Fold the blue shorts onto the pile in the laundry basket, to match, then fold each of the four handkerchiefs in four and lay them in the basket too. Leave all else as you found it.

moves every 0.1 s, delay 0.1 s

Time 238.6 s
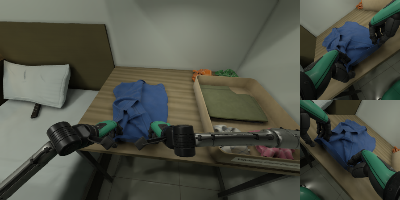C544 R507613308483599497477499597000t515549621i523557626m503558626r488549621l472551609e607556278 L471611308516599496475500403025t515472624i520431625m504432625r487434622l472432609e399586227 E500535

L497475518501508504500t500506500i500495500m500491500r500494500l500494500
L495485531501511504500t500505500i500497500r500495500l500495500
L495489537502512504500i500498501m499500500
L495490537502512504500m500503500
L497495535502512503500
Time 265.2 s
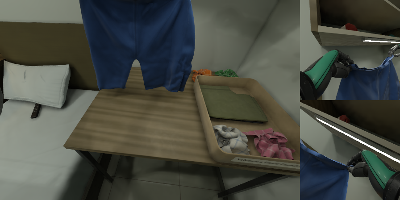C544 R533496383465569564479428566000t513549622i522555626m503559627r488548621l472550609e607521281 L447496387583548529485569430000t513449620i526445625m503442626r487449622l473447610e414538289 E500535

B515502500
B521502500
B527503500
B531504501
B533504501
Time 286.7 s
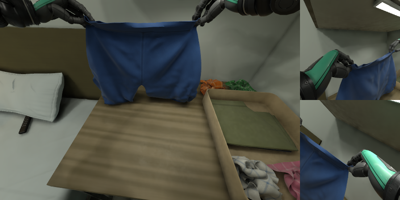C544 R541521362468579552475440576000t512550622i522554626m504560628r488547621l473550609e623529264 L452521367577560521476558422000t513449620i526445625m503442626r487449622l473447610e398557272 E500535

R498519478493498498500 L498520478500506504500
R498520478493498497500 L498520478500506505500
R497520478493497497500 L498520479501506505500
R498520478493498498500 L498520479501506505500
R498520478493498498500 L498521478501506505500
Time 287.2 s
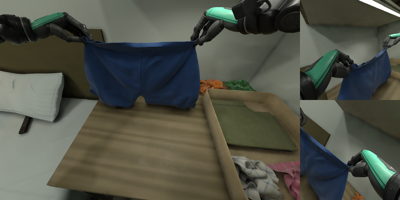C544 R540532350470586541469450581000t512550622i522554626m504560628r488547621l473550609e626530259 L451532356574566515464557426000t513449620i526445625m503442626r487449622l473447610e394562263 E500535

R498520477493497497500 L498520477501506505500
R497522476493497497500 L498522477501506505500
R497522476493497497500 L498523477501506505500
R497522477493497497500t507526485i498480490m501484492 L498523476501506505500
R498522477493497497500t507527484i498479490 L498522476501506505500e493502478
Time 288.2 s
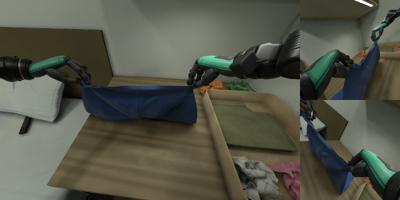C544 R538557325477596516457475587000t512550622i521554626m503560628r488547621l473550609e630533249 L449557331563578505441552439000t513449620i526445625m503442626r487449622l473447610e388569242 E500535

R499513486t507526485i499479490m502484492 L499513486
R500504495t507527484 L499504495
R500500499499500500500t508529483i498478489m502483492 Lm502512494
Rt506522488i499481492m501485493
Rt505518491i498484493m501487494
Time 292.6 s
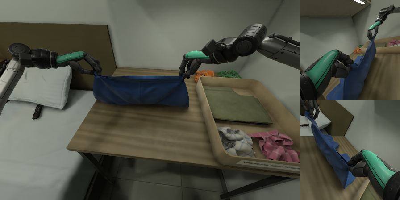C544 R537563352479597509454483587000t512551622i523553626m504561628r488547621l473549609e621535269 L448564359560580502435550442000t514448620i527445625m504442626r487449622l473447610e400568268 E500535

R501500514 L500499514 B485500500
R500500514 L500499514 B486500500
R501499513 L500500513 B487500500
R501499512t506522488i498483492m501484492 L499500512 B487500500
R501499511t505515493i498486494m500486494 L500499511 B488500500
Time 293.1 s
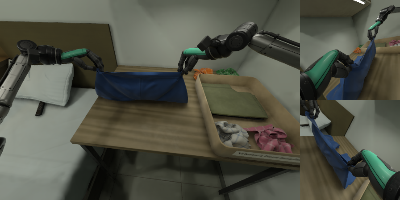C544 R537563359479597508454483587000t512551622i522553626m504561628r488547621l473549609e617535273 L448564366560580502435550442000t514448620i527445625m504442626r487449622l473447610e405565275 E500535

R501499509t506518491i499484493m501485493 L500498509 B489500500
R501499509t509522488i501481492m501483492 L500499508 B491500500
R501500508t509526485i498480490m502482491 L500500508 B492500500
R500500507t509529483i497479490m501481491 L499500507 B493500500
R500500506 L499499506 B494500500
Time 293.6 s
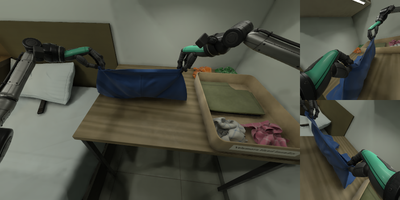C544 R537563364479597509454482587000t511550622i522552626m504561629r488547621l473549609e615535276 L449564371560580503435550442000t514448620i527445625m504442626r487449622l473447610e408562279 E500535

R500499504 L500499504 B495500500
L500499503
R500500501 B498500500
hold
Rt508524487i497482492m503484492 L499500500
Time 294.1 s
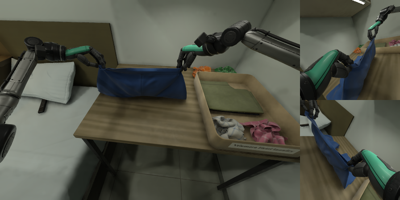C544 R537563366479597509454482587000t511551622i522552626m502561628r488547621l473549609e613536277 L449563373560580503435550442000t514448620i527445625m504442626r487449622l473447610e410561280 E500535

Rt507521489i497484493
Rt507519490i498485493m502485493
Rt507522488i498483492m501484492
Rt508525486i497481491m501483492
Rt506522488i494486493m501484492
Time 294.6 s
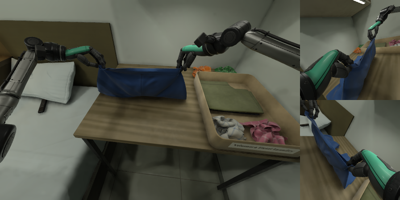C544 R537563366479597509454482587000t512551622i526550625m503561628r488547621l473549609e613536277 L449564373560580503435550442000t514448620i527445625m504442626r487449622l473447610e410561280 E500535

Rt506524486i494486493m502484492
Rt508527484i496482491m503483492
R501499500i499480490
R500499500t511527484m502481491
hold
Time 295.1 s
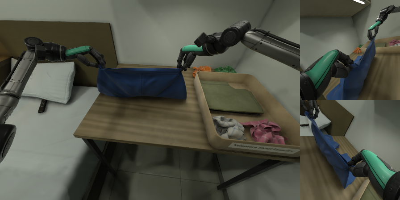C544 R537563366479597509454482587000t510551621i522552625m505562629r488547621l473549609e613536277 L449564373560580503436550442000t514448620i527445625m504442626r487449622l473447610e410561280 E500535

hold
hold
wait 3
R500509491499499499500 L500508491501502501500
R499517482498499499500 L499517483501503503500
R499521478498498499500 L498521479502504503500
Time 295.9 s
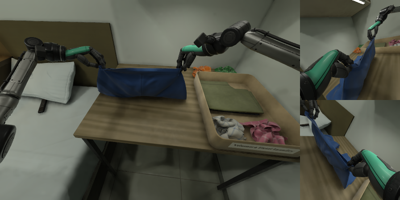C544 R537565365480598508454483587000t510551621i522551625m501561629r488547621l473549609e614536276 L449565371559581503435550443000t514448620i527445625m504442626r487449622l473447610e409562279 E500535

R499520478498498499500 L498520479502504503500
R499521479497498498500 L499521479502504503500
R499521479497498498500 L499521479502505503500
R499522479497498498500 L498521479502505503500
R499522479497498499500 L499521478502505503500
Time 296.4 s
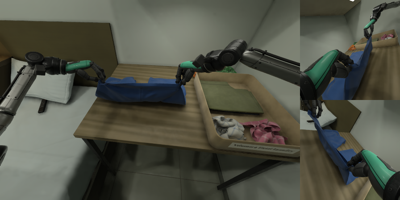C544 R536576354482598504451488586000t510551621i522551625m501561629r488547621l473549609e618539271 L448576361555584502428548449000t514448620i527445625m504442626r487449622l473447610e404570270 E500535

R499521479497498499500 L499521478502504503500
R499521478497498498500 L498521478502504503500
R499523476498498498500 L498523477502505504500
R499524474499498499500e507503488 L498524475503506504500
R499525472499497499500e508502487 L498524474504505503500
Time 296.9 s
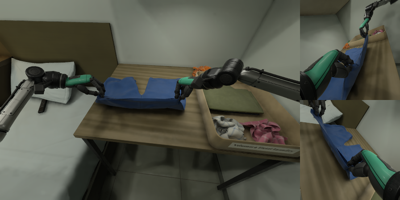C544 R536588342485599499448493585000t510551621i522551625m501561629r488547621l473549609e621542266 L447588350549587501422545457000t514448619i527445625m504442626r487449622l473447610e401575260 E500535

R499525472499497499500e507502488 L498524473504505503500
R499526472498498499500 L498526473503505504500e490503476
R498525472498498500500 L498525473503506504500
R499525472499497500500 L499525473504506504500
R499525472499497499500 L499524473504505503500
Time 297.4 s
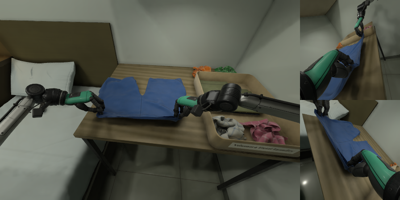C544 R535601328486599496444495583000t510552621i522551625m501561629r488547621l473549609e624544260 L446602336544590503416542467000t514448619i527445625m504442626r487449622l473447610e396578248 E500535

R499521474499498499500 L498520476504505503500
R498515476499498500500 L497515478504506504500
R498512478500497500500 L498512479504506504500
R499512478500497500500 L499511480504505504500
R499509480500497500500 L498508482503504502500
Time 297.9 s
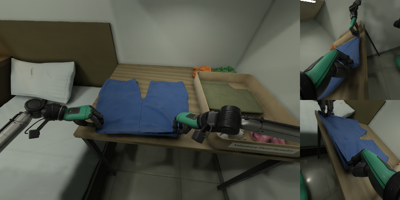C544 R533611315487599495440496580000t510552621i522551625m501561629r488547621l473549609e627546255 L446612324538592506410539478000t514448619i527445625m504442626r487449622l473447610e393578237 E500535

R499504484 L498504485501503501500
R499502485499498500500 L498502487500503500500
R499502487499497500500 L498502488500503500500
R500502491 L498501492
hold
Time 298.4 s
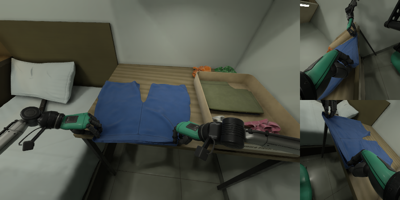C544 R532614306486599494437496578000t510552621i522551625m501561629r488547621l473549609e628546251 L445614317537593507409538484000t514448619i527445625m504442626r487449622l473447610e392577231 E500535

R501500499
hold
hold
E503501
E518501
E544503
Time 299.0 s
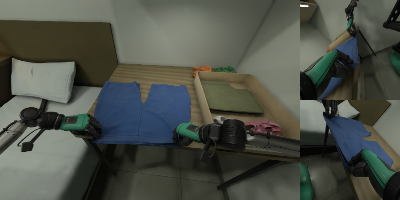C544 R533614305486599494437496578000t510552621i522551625m501561629r488547621l473549609e628546250 L446614316537593506409538485000t514448619i527445625m504442626r487449622l473447610e391577231 E500536

E577504
E609506
E634508
R501500499500500499500 E651509
E657509
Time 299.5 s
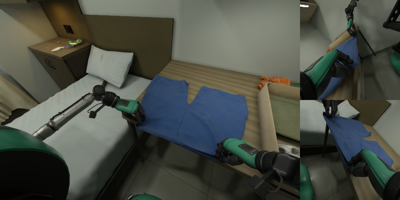C544 R565614284485599501480496598000t510552621i522551625m501561629r488547621l473549609e624546191 L493615334536593488412538529000t514448619i527445625m504442626r487449622l473447610e406577284 E528537

E654509
E641508
E620507
E590505
E555503
